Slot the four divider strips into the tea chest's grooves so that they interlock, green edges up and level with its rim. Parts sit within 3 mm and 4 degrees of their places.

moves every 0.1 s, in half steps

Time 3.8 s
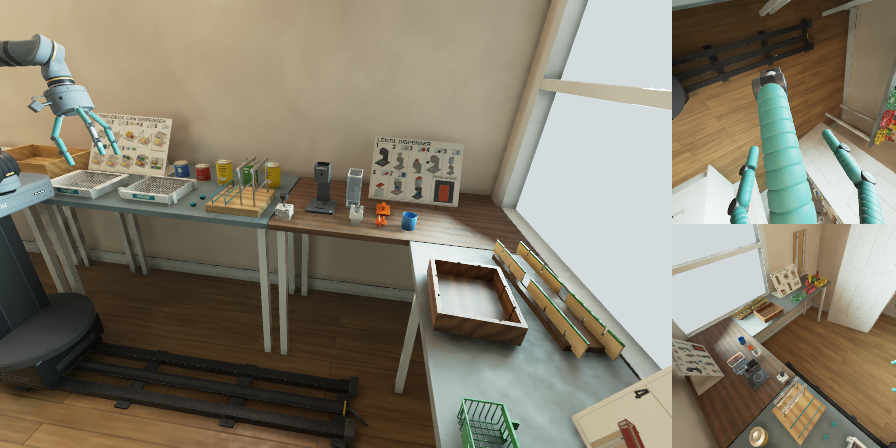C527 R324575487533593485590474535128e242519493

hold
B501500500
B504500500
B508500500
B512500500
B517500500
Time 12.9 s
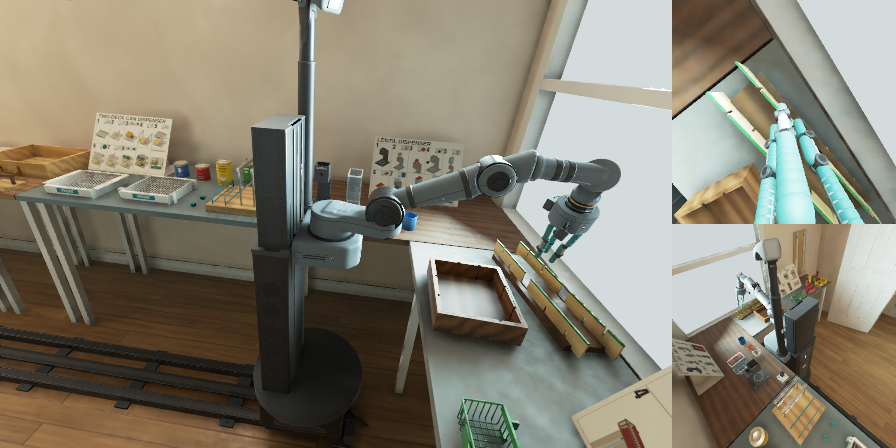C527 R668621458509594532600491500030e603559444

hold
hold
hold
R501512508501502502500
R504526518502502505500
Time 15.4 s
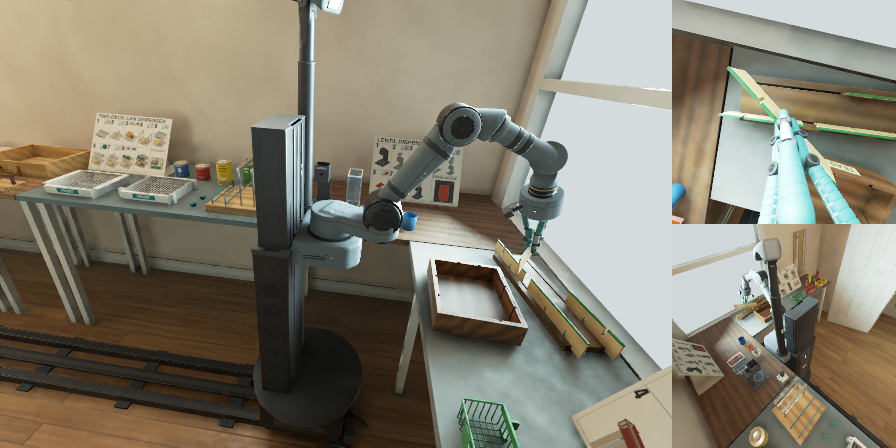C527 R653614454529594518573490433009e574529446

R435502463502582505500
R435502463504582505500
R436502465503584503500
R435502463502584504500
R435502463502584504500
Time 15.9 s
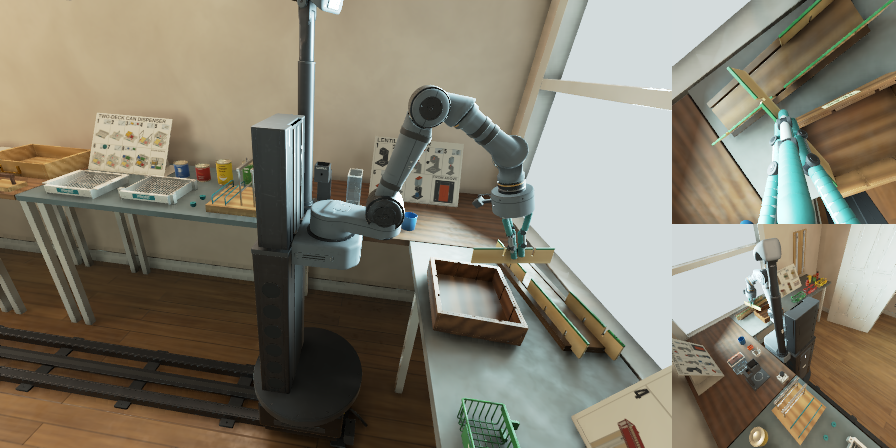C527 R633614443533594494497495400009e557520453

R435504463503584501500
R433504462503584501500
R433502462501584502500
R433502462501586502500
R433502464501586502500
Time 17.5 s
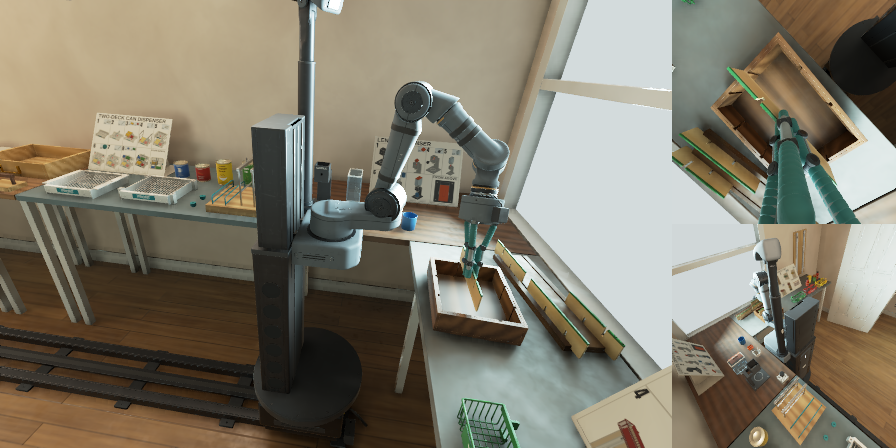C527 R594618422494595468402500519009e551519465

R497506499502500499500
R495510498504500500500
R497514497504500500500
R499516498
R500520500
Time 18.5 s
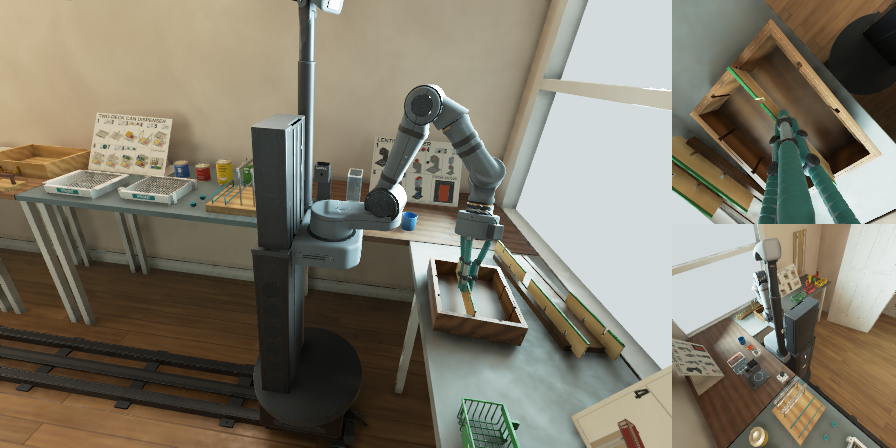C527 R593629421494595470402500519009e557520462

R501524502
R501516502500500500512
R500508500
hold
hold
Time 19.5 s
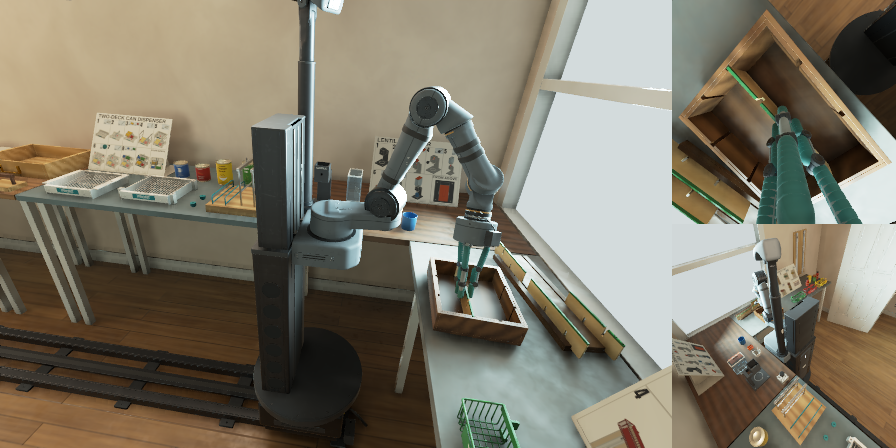C527 R593632421494595470402500519021e559521461

R500464500
R504458498500500500509
R526456490499498498500
R554460482499496498500
R584476473499494498500
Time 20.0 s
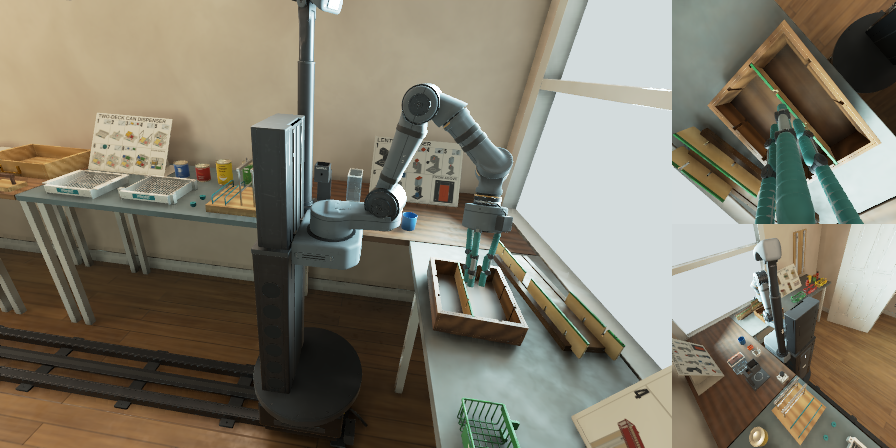C527 R599621420496595470402501517030e556520462

R605494466498492496500
R613504464498492496500
R613504464498492495500
R612504462498492495500
R612504462497490493500
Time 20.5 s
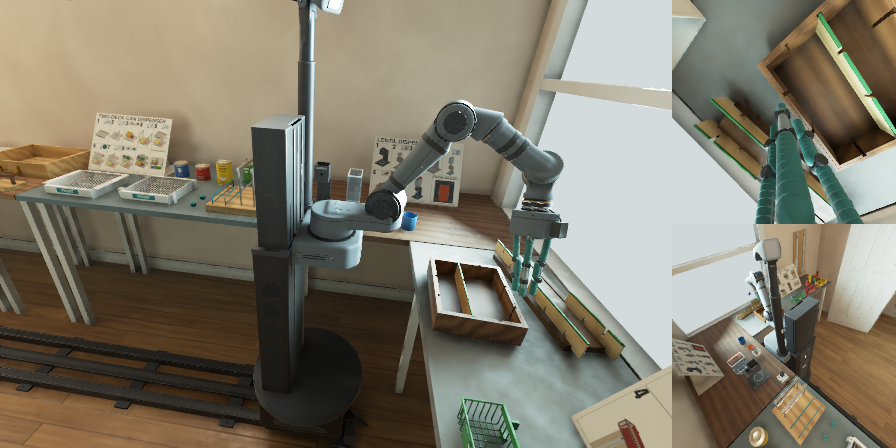C527 R629621411500595469401503511030e577529453

R614506462497490493500
R615506463497492493500
R609506464497492493500
R600504468498492495500
R578502474498494495500
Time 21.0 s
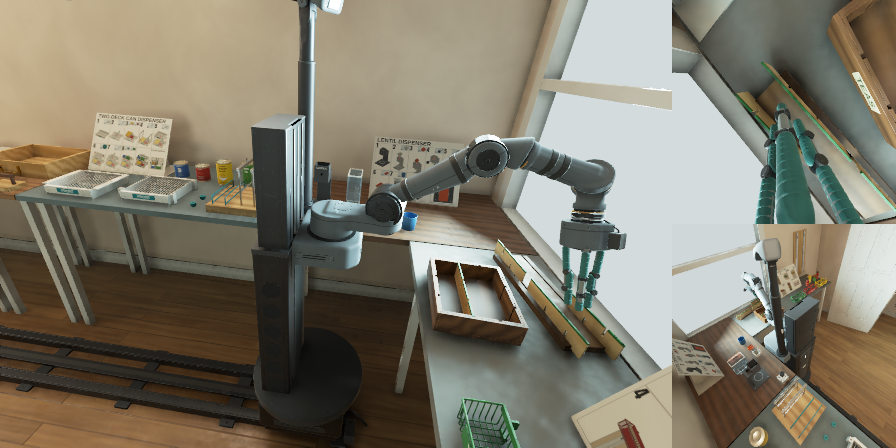C527 R658622402506594468400507503030e597549443

R555504480498494495500
R528502489
R512500497
R504498498
hold
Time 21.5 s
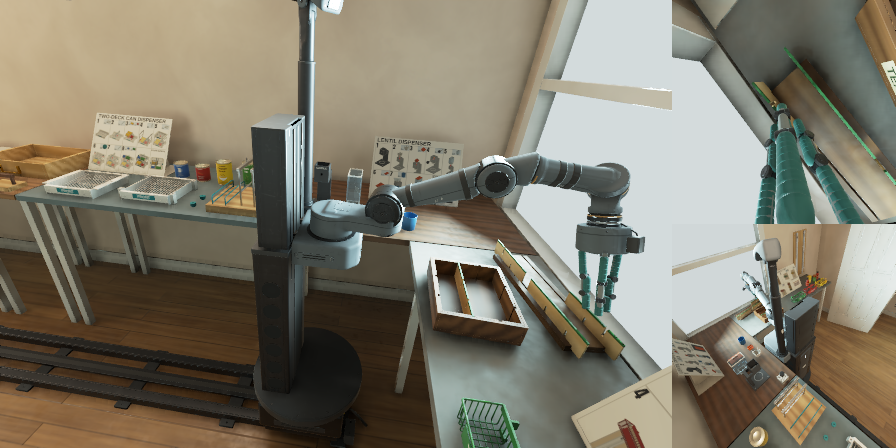C527 R665622400508594467400509501030e602558441

hold
hold
R498510496
R498524490501502502500
R502540484
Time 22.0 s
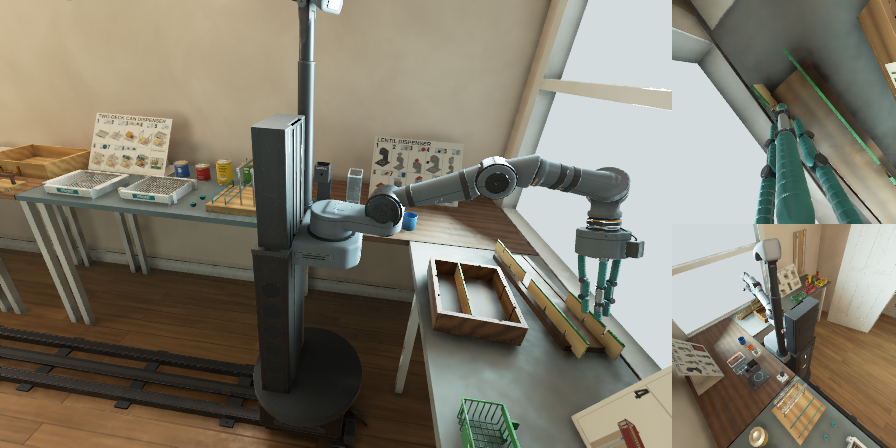C527 R665624399508594467400509501030e603559440

R507552481500500500470
R506542484
R505524491
R503510497
hold
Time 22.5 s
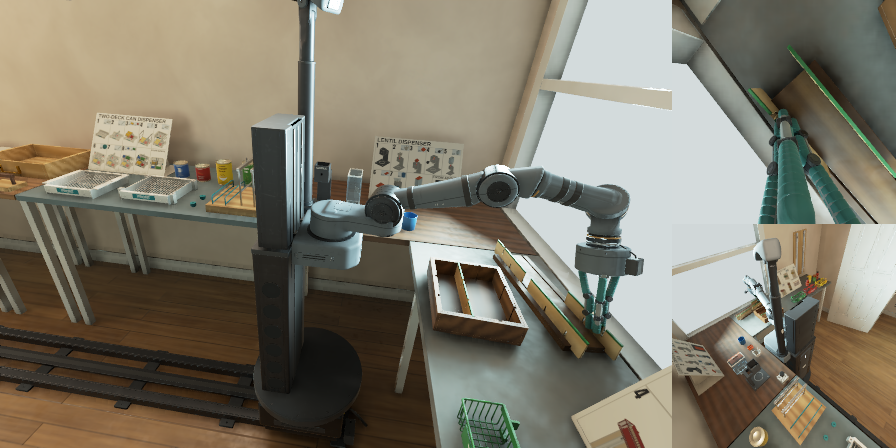C527 R666633395508594467400509501010e604563438

hold
hold
hold
hold
R498480501
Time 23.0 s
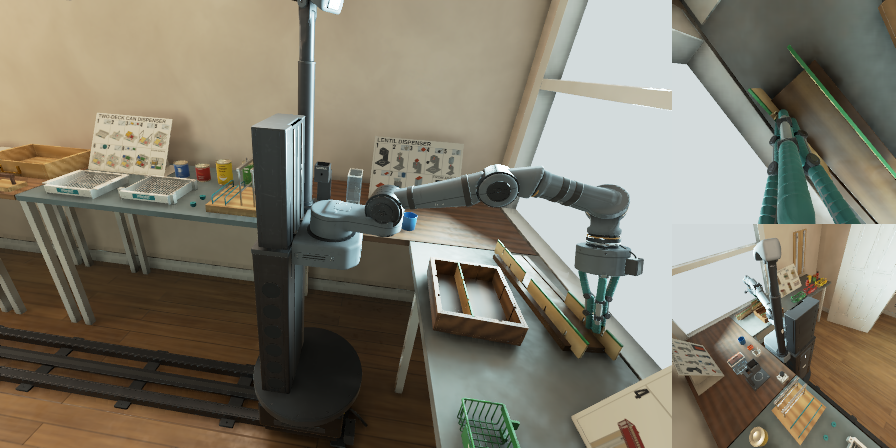C527 R666634395508594467400509502009e604563438

R496456500501498497500
R487428501499496494500
R477418502498492495500
R459436506499478498500
R442466508501466502500
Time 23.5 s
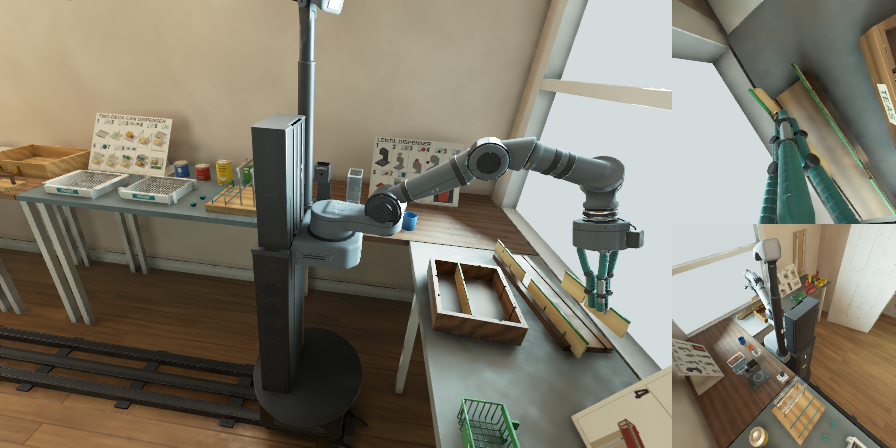C527 R661617396515593467401513492009e595547440

R436480509502462504500
R423488515501456506500
R407498518499446507500
R394504517500438509500
R385504517500432509500
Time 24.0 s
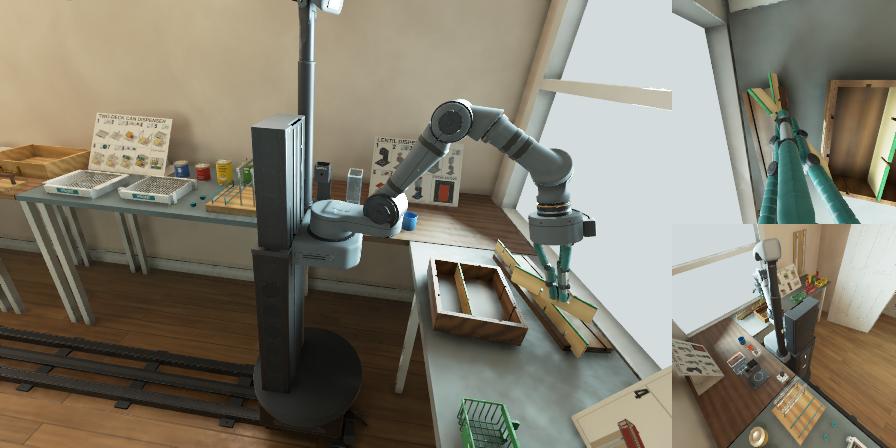C527 R636614400527593476419508442009e570526443

R386504519498430510500
R385504521498430510500
R388506520498432510500e399480480
R394506517498436510500e402488478
R412512514499446507500e426494481
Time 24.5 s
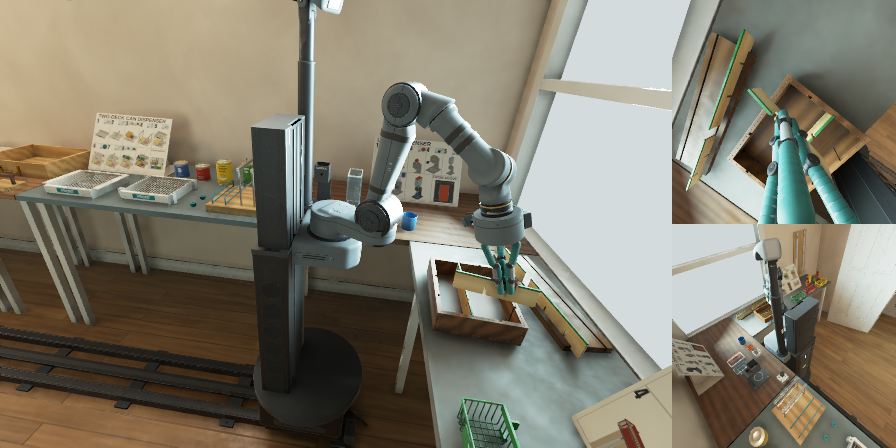C527 R606615404533594489468501405009e540519441

R441518511500464504500
R468518508502480504500
R488510503502492504500
hold
hold
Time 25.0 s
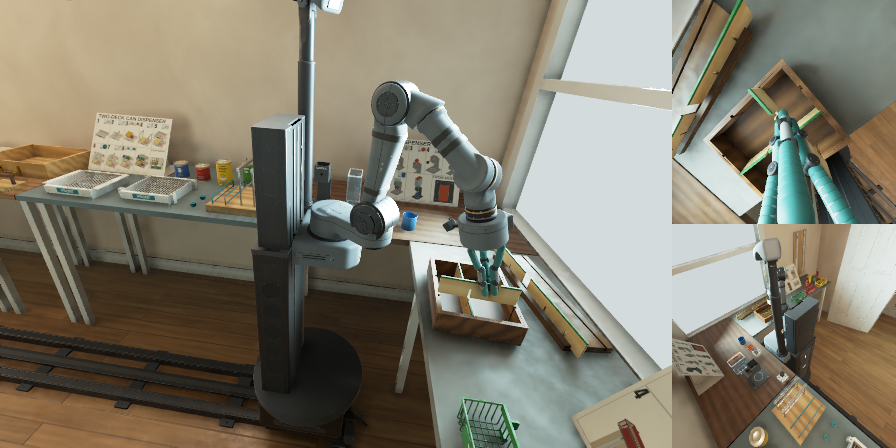C527 R600618405532595494480500402009e534518439

R506504504
R511510506502500499500
R509514505
R503516501
R500520500
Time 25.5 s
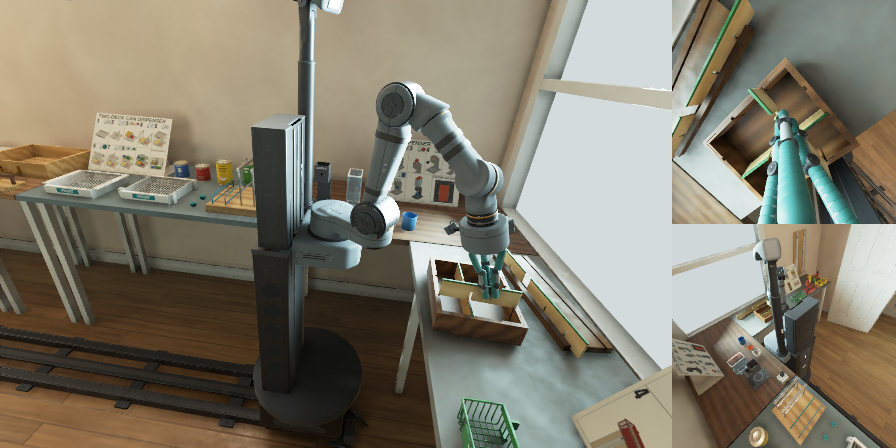C527 R602620406532595495480501402009e537519438

R500524500
R500530500
R498536501
R498536501
R501532502
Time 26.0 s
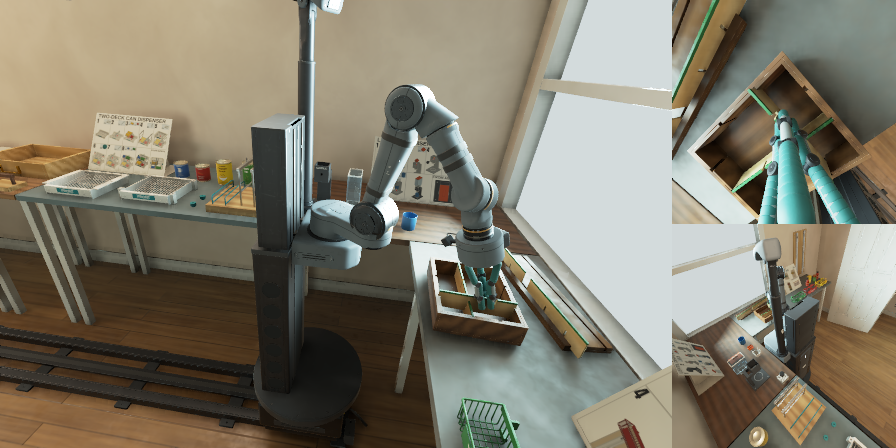C527 R601630406532595494480501402009e541519434

R501524502
R501516502502500499512
R501508502
R501504502
hold
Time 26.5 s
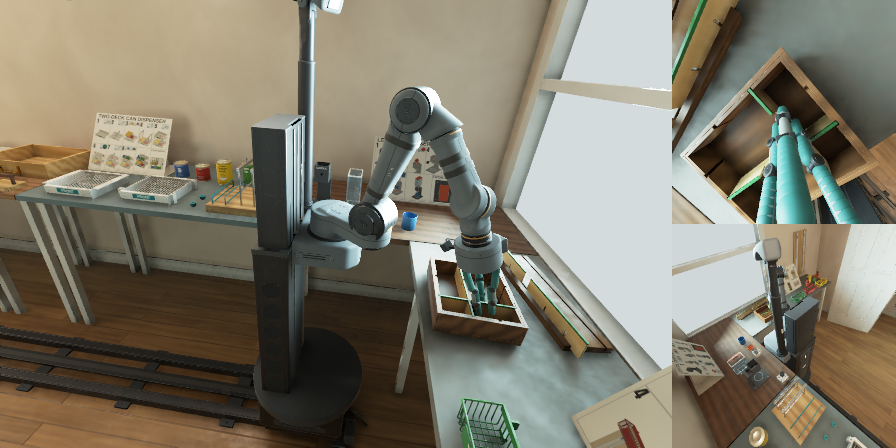C527 R602633406532594495481502402021e544520431

hold
hold
R500488500
R500474500
R500464500
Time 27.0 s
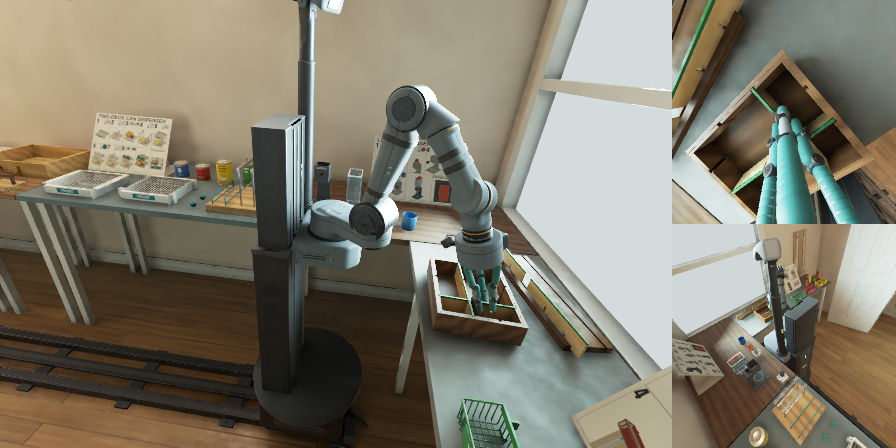C527 R602630406532594495480502402021e542520433

R503458503498496501509
R520456524498480501500
R540458550501460502500
R558474575500442504500
R572494591500428504500
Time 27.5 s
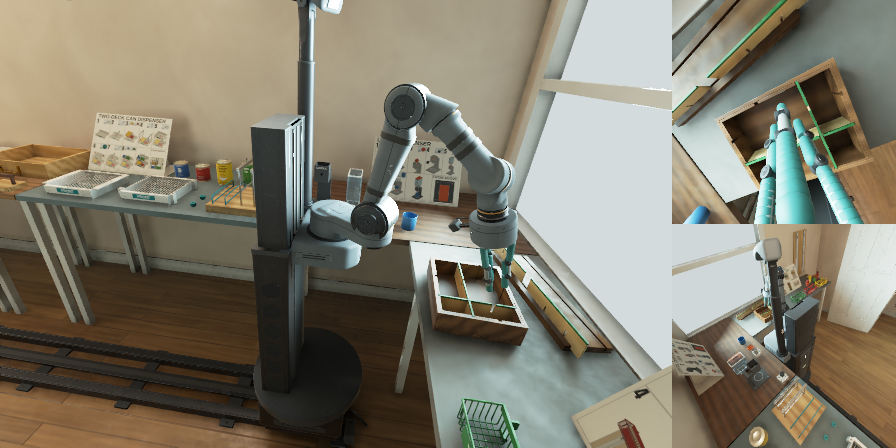C527 R609620416531595503508501400030e541519437

R578504601499422503500
R578506601499420503500
R576504600500420500500
R577504597500422500500
R578504599498422501500
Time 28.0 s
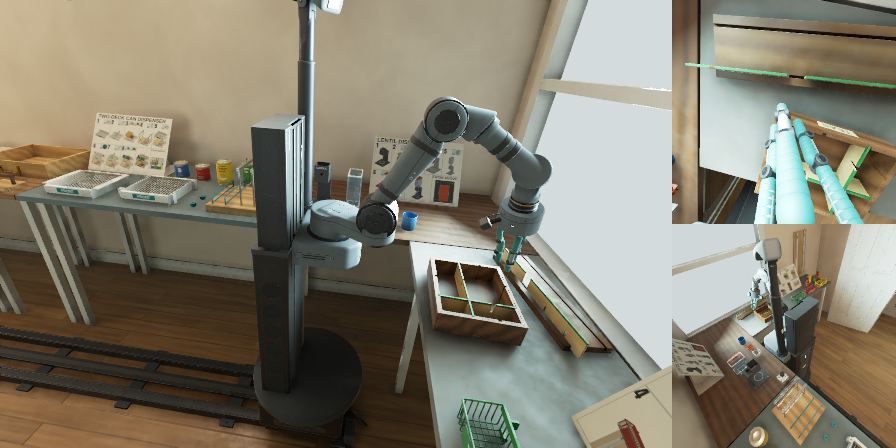C527 R631620445517596522578501438030e563525438

R577506597498422501500
R573506594497424499500
R567504584499432498500
R552502566499448498500
R535502543499464498500
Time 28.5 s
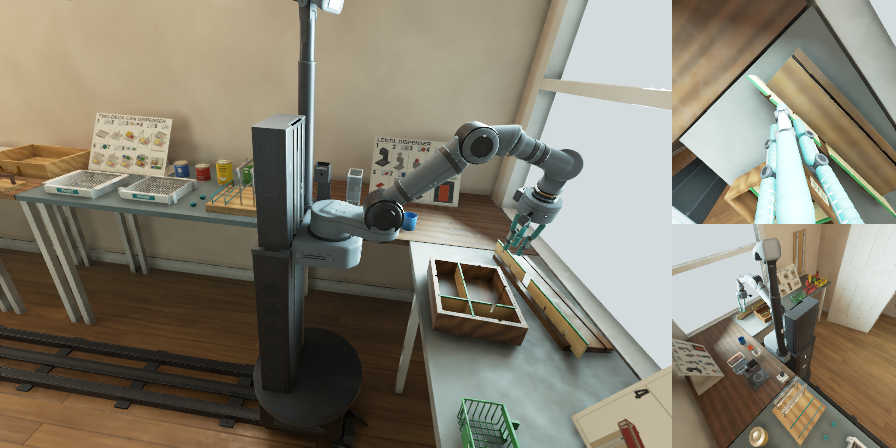C527 R648622468500597526600501494030e588539449

R518500520501482497500
hold
R502500499
R500500500499500498500
R501500502
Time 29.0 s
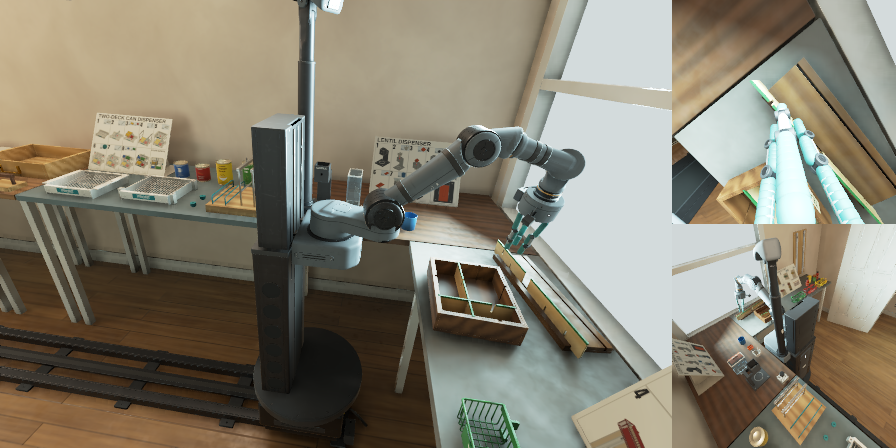C527 R649622469500597526600500499030e591542450

R501502502
R501512508500502500500
R500524515
R499538518
R500546515500500500470
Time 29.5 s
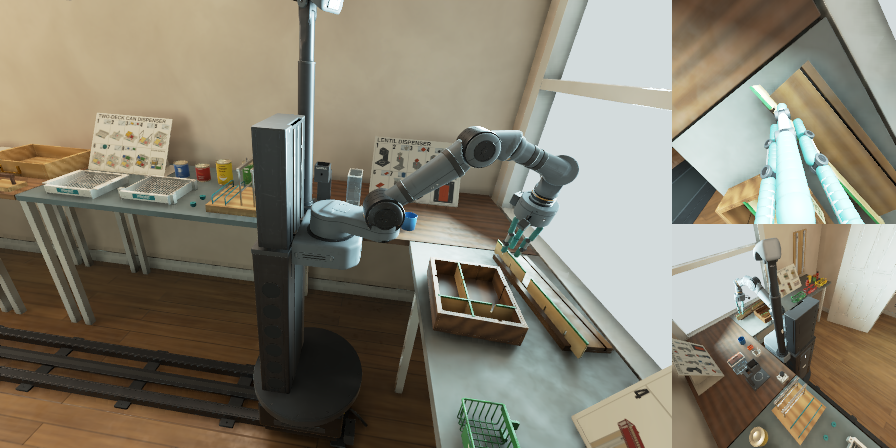C527 R649628472500597526600500499030e592542452

R498540510
R498526505
R499510503
hold
hold
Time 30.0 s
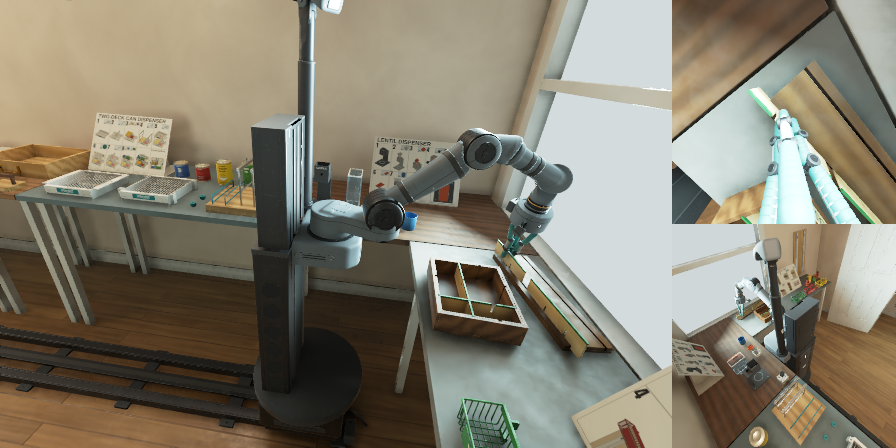C527 R649633474500597526600500499010e593544452

hold
hold
hold
R502478499
R501452497499502498500
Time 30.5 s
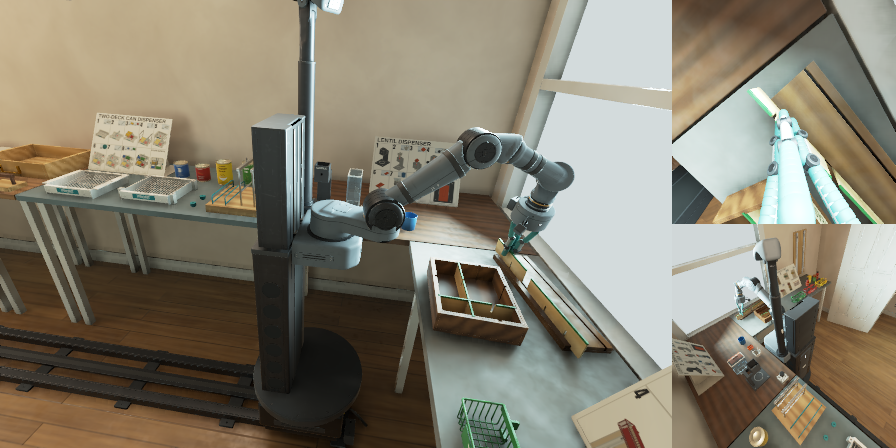C527 R649630474500597526600500498009e592543452

R494424492499508498500
R482414484500520500500
R460434459501546502500
R437466434501570502500
R425486422503582501500
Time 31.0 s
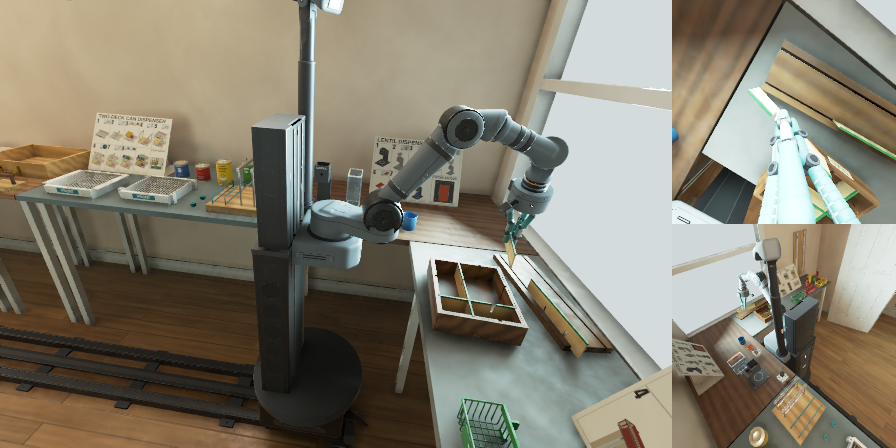C527 R639614463512597523591499458009e577530448

R423496423503582501500
R424502425501582502500
R425504422499584503500
R424502420499586503500
R425502422499584503500
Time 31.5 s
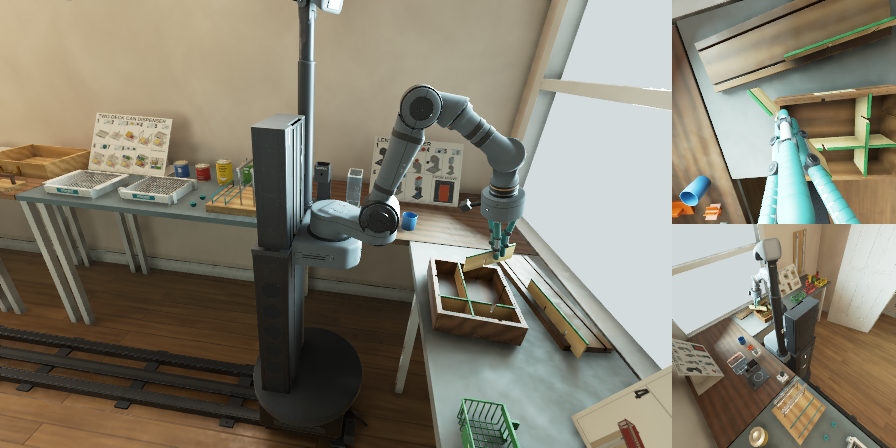C527 R621614443525596511541500409009e549520444

R427504426500580504500
R432506432500572504500
R448514449499556503500
R468518468499536503500
R484514485499518503500
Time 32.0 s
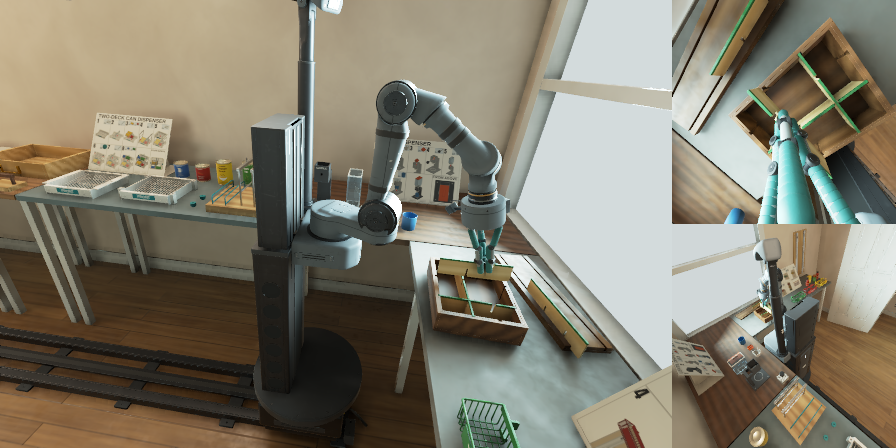C527 R606617427526596496482501402009e537518447

hold
R500500500
hold
hold
R500504500501500502500
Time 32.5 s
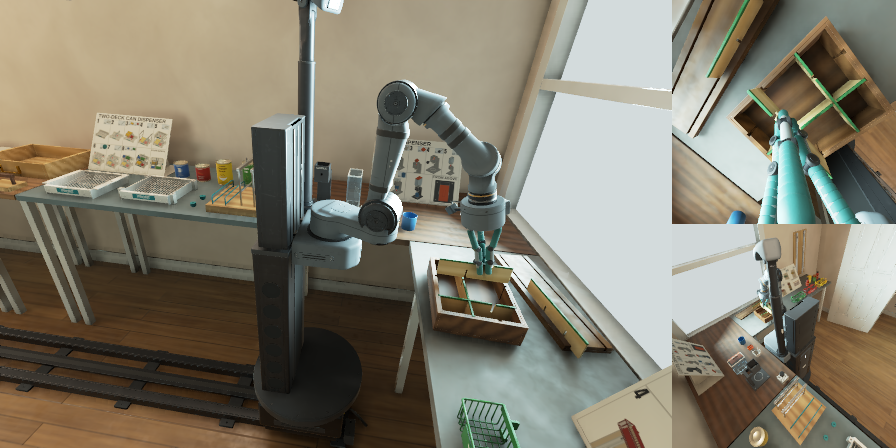C527 R605617427526597495481500402009e537518447

R500508500503500503500
R500514500
R500518500
R501520502
R501524502
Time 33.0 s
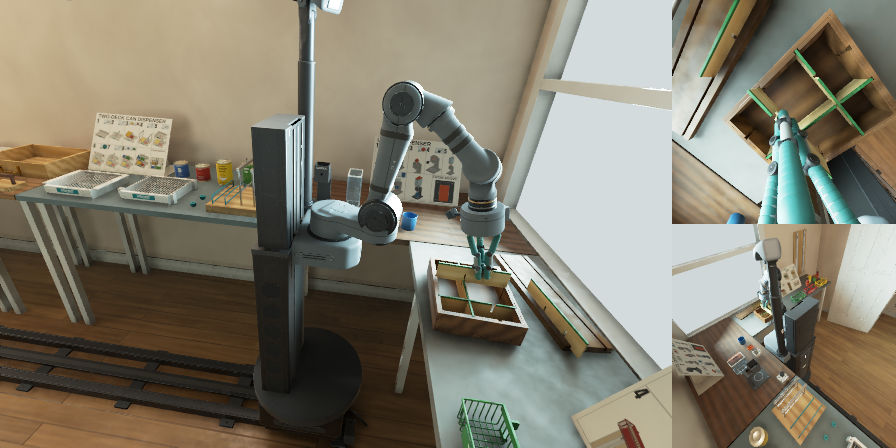C527 R606622427524597497481501402009e540518446

R500532500
R500536500
R500534500
R501532502
R500524500
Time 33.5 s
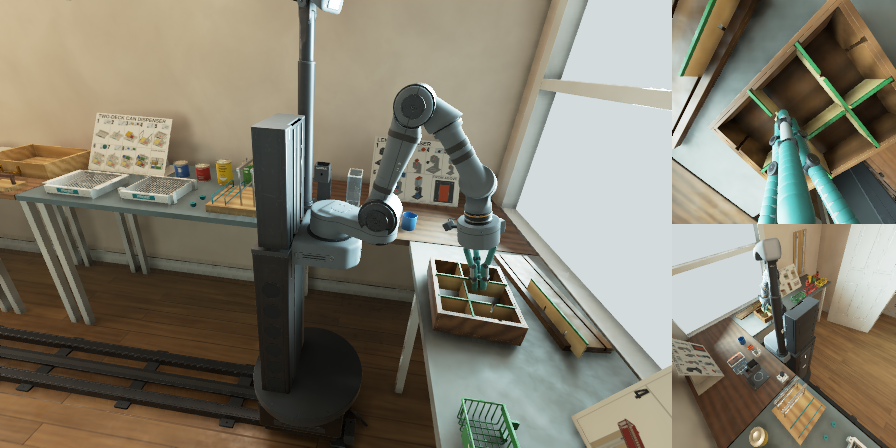C527 R606631427524597496481501402009e546519444

R500516500500500500512
R500508500
hold
hold
hold
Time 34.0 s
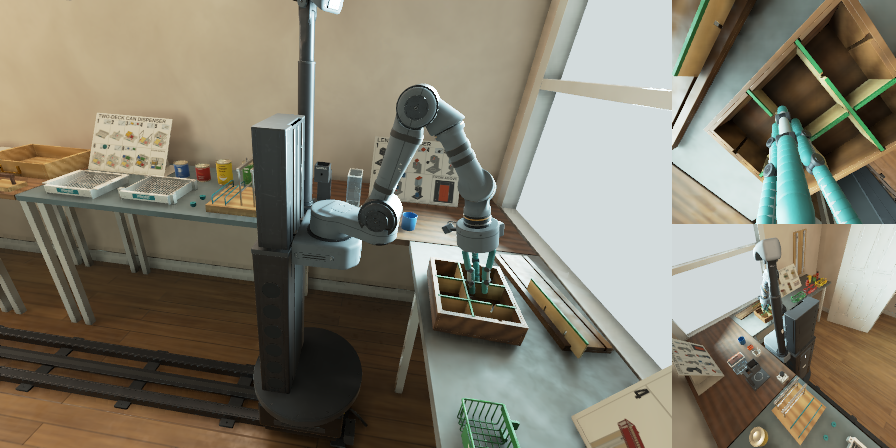C527 R606633427524597496481501402021e548519443

hold
R500490500
R500478500
R498466501
R502460499500504500509
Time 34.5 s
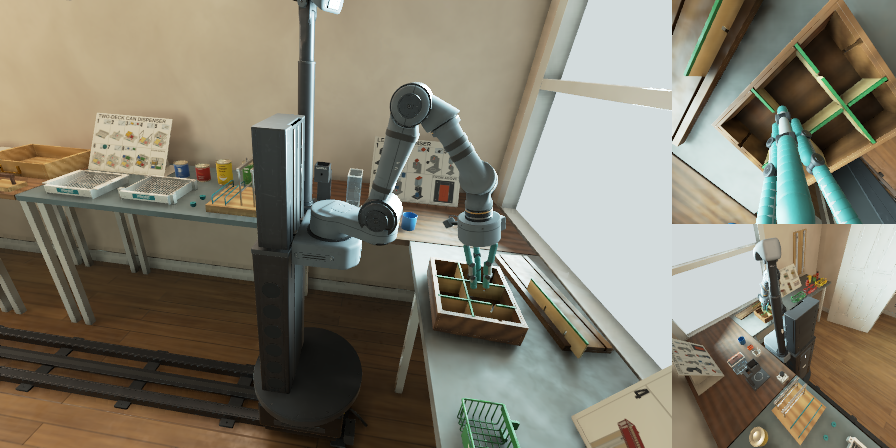C527 R605627427525597496481501402021e544519444

R522458490500520500500
R541460479499538498500
R561476470497556499500
R573494463497570497500
R580504459496576495500
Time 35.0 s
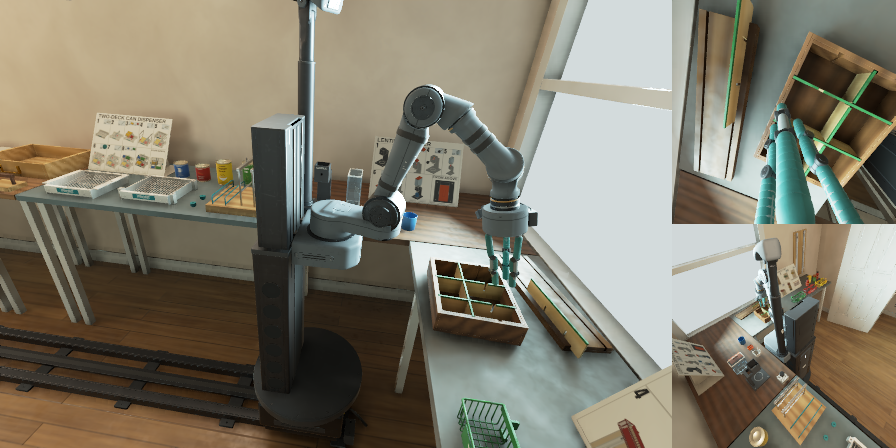C527 R620621420521597485438501422030e553520449

R580506459494578496500
R579504460494576496500
R579504460492576497500
R575506462492572497500
R567506468492564497500
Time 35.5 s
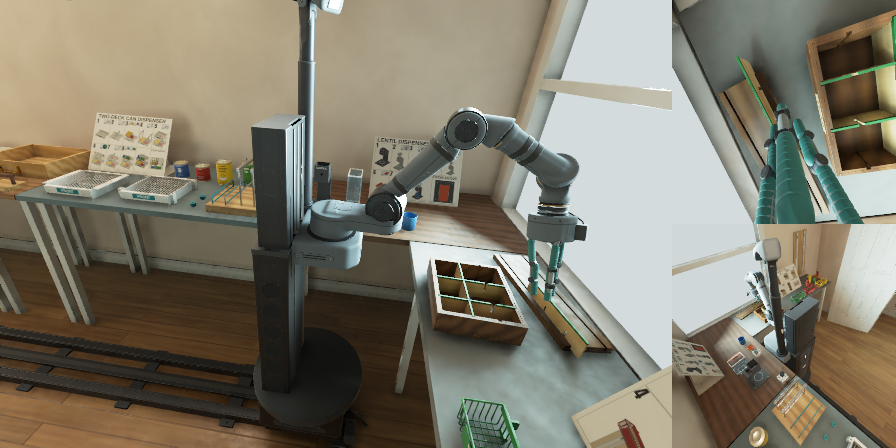C527 R640622410505595471402499480030e581531449

R550504475494550496500
R536504482495534498500
R517502490497516499500
hold
hold
